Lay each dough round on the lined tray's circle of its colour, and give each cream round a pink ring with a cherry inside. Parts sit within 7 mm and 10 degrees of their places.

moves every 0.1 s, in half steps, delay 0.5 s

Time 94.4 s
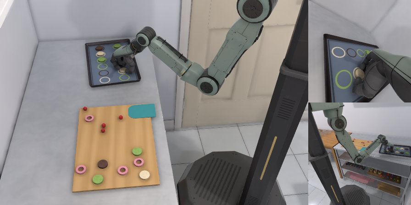C542 R460747590498600502417498555016t522531629i523579630m508553585r486549575e558723538

Rm500500503r500500503
R500502500t500497500i500503500m500500504r500500504
R500500500t500499500
R500496500
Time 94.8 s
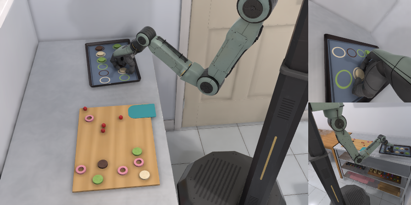C542 R460747590498600501416498554020t522528629i523582630m508553585r486549575e558723538

R500490500t500501500m500500501r500500501
R500482498t500502500i500498500
R501474496m500500499r500500499
R502466485500498500500i500499500r500500499
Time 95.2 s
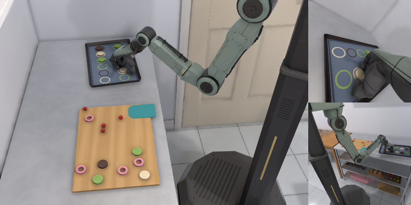C542 R460747590498600501416498554027t522524629i522587630m508553588r486549579e558723538

R505462472500494500500t500499500i499502500m499500500
R508468449500492500500i499503500m500500501r500500501
R510478427498494500500
R514488410498494499500t500499500m500500501
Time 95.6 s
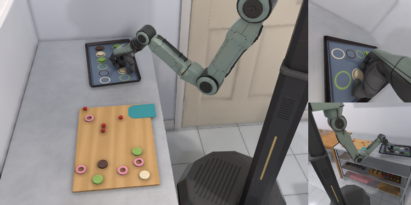C542 R460743589498600502416497554025t522525629i522586630m508553589r486549579e557723539

R514494401500492498500i500501500
R515498397500492500500
R517500395498492500500
R517500397498492499500
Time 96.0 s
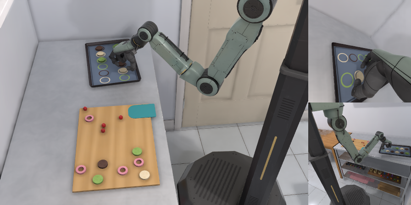C542 R462736578497600501414497551027t522524629i522588630m508553589r486549579e559724536

R515500397500492498500
R515502397500492498500
R515502397498494500500
R515500397498494500500
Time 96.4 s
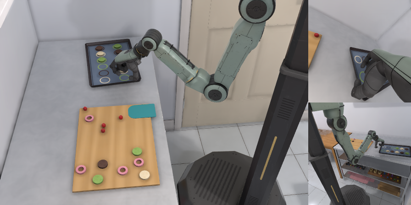C542 R465735555497600501411497545028t522524629i522589630m508553590r486549580e566726528

R515498395498492499500
R515500395498492499500
R515502397498492499500
R517502397498492499500
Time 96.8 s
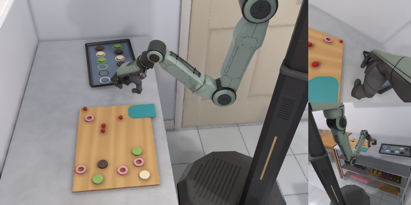C542 R469736532497600502409497541028t522524629i522589630m508553590r486549580e572727524

R515500397498492500500
R515500397498492500500
R515500395498492499500
R515500395500492498500
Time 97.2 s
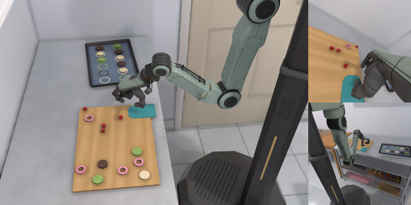C542 R473735509498600501407497536028t522524629i522589630m508553590r486549580e573727520

R514500400500492498500
R512502410498492499500
R511506423498492500500
R510508440498494500500
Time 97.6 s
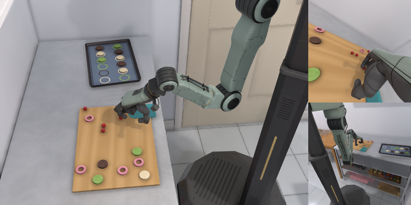C542 R477735485497600501405497530028t522524629i522589630m508553590r486549580e571727515

R508510457498494499500
R504512476
R501512489500498500500
R499506496500498500500
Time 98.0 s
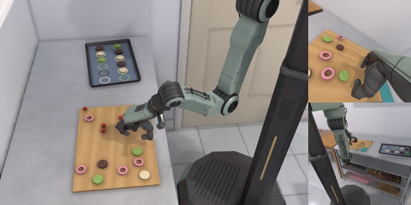C542 R480736465497600501403497525028t522524629i522589630m508553590r486549580e568725509

hold
hold
R500500502
hold
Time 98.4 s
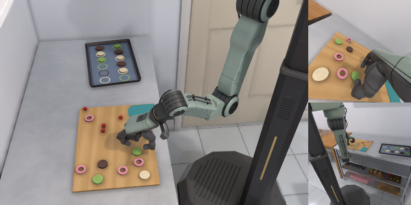C542 R481739459498600501402498522028t522524629i522589630m508553590r486549580e567725507

hold
R500520500
R498536500
R500534500
R500522500
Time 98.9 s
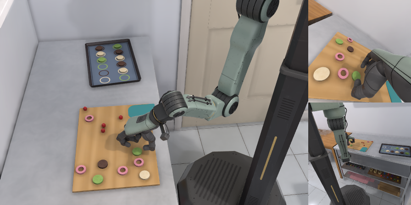C542 R481739459498600501402498521028t522524629i522589630m508553590r486549580e568725507

R500510500
hold
Rt500502500i500499500
Rt501505500i501495500
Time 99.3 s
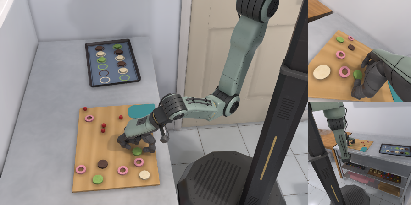C542 R481744459498600501402498521028t522524629i522589630m508553590r486549580e569726509

hold
Rt500504500i500495500
Rt500503500i500496500
Ri500496500
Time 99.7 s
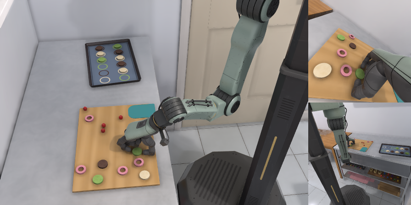C542 R481746458498600501402498521027t522524628i522589630m508553590r486549580e570726509

Rt500502501i500496501
Rt500499500i500500501
Ri500500499m500500498r500500498
R500498500t500501499i500498499m500500497r500500497
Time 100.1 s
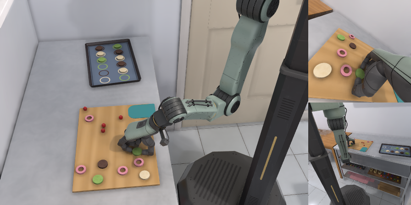C542 R481746458498600501402498521019t522529628i523583630m508553590r486549580e570726509

R500492500m500500496r500500497
R500480502
R499472504t500501500i500499500r500500499
R494468518
R490466534
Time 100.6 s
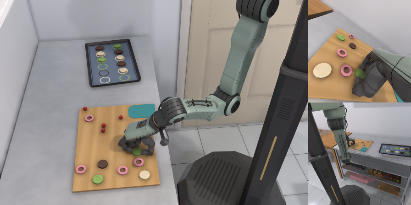C542 R481746458498600501402498521019t522529628i523581630m508553589r486549578e570726509

R483472554t500501500i500498500m500500499r500500499
R475482574
R471490590500502500500
R469496599
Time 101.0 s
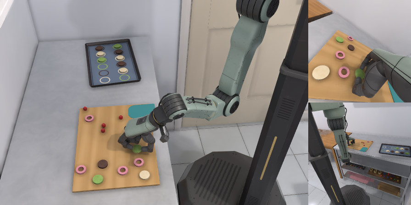C542 R480740460498600501402498521017t522530628i523580630m508553585r486549576e568725508

R466500601
R466500601
R468500603
R468500603
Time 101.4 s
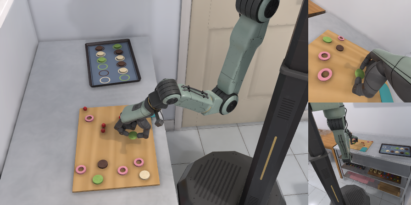C542 R475735476498600500402498522016t522531629i523580631m508553585r486549575e568726512

R466500601
R466500601
R466500601500502502500
R466500601
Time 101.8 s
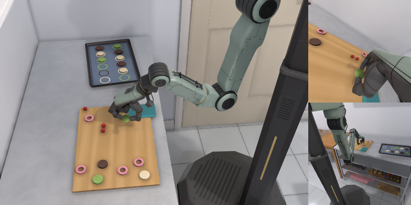C542 R467735499498600500402498522016t522531629i523580631m508553584r486549575e567726518

R468500601
R468500603
R466500603
R466500601502502501500
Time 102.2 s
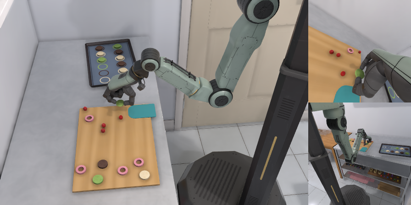C542 R460736522498600500402498522016t522531629i523580631m508553584r486549575e563726523

R466500601
R468500601
R468498601
R466498601
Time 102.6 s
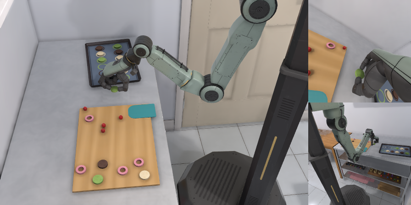C542 R452736545498600499403498522016t522531629i523580631m508553584r486549575e556724529

R466500601
R467502599
R471506588
R475510574500502502500
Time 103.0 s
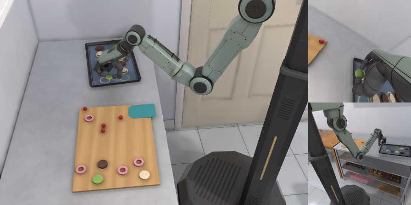C542 R445736565498600500403498523016t522531629i523580631m508553584r486549575e549721536

R483516554
R488522534
R492520517
R498516507
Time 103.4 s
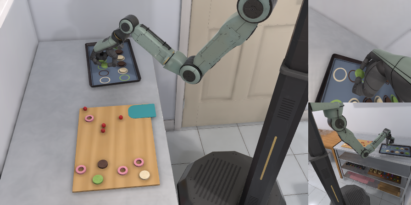C542 R437736590498600500403498523016t522531629i523580631m508553584r486549575e538713549

hold
R500502498
R500500498
hold
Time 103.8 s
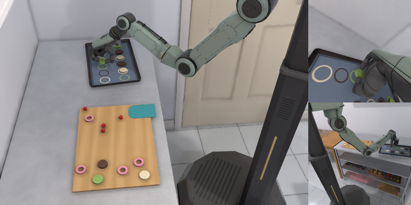C542 R434741599497600500403498524016t522531629i523580631m508553584r486549575e536710554

R500502500
R500514498
R500526498
R500526498
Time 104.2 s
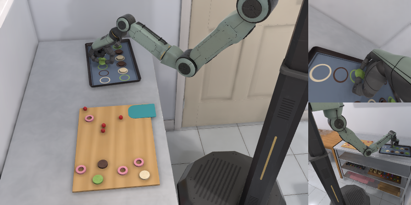C542 R434742599497600500403497524016t522531629i523580631m508553584r486549575e536710554

R500518500t500501500
R500508500i500499500
Rt500499500i500501500
hold
Rt500498500i500501500
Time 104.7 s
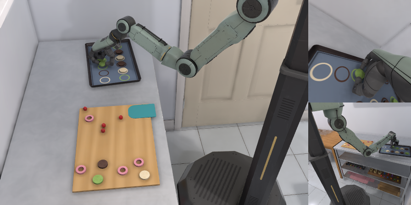C542 R434745599497600500403497524016t522531629i523580631m508553584r486549575e537711553

Rt500498500i500502500
Rt500496501i499504500
Rt500494500i499507500m500500502r500500501
Rt500494501i499505500m500500503r500500503
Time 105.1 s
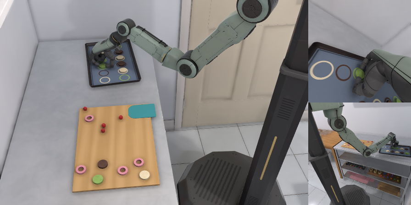C542 R434747599497600500403497524017t522530629i523580631m508553584r486549575e537711553

Rt500495500m500500504r500500504
hold
R500498500m500500502
R500490500r500500501
R500480500t499501500i500499500
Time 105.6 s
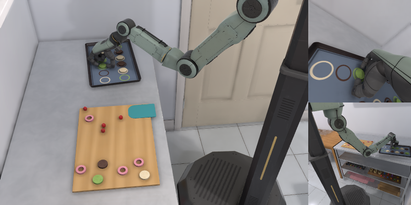C542 R434747599497600500403497524026t522524629i522587630m508552586r486549576e537711553

R501474498t499502500i500498500m500500499r500500499
R500466485t500502500i500499500r500500499
R503462470500498498500i500501500m501500500r500499500
R506468449501496498500i500503500m500500501r500500501
